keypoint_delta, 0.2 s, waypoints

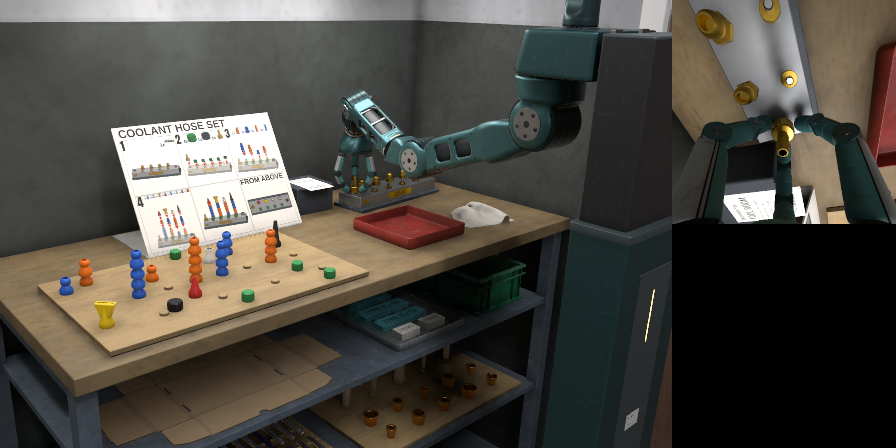R 60 486 1840, 0 100 0, -3 0 -100, 31, tips 0 -25 152, 20 12 152, -21 12 152. Base. Camera 548, 1 31 95, 100 -2 0

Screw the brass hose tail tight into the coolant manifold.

R501500500482500503516500499t500500500i502501500m499501500 B500500500
